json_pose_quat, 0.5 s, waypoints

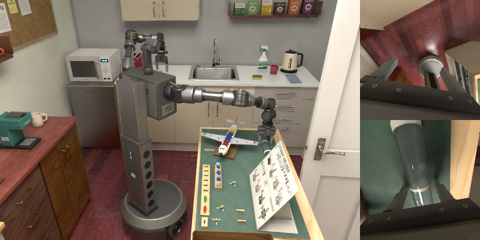R 438 -710 31, 0 1 -100, 62 -78 0, 68. L 525 354 323, 0 0 -100, 0 -100 0, 110. Base. Camera -1176 -1394 1080, 66 60 -46, 66 -75 -2
{"right": {"position": [0.438, -0.710, 0.031], "rotation": [0.003, -0.944, -0.331, -0.003], "gripper": 0.068}, "left": {"position": [0.525, 0.354, 0.323], "rotation": [0.000, 1.000, 0.000, 0.000], "gripper": 0.110}, "base": [0.000, 0.000, 0.000]}

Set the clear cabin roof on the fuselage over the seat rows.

{"right": {"position": [0.438, -0.710, 0.026], "rotation": [0.000, -0.944, -0.331, -0.003], "gripper": 0.045}, "left": {"position": [0.524, 0.354, 0.323]}}
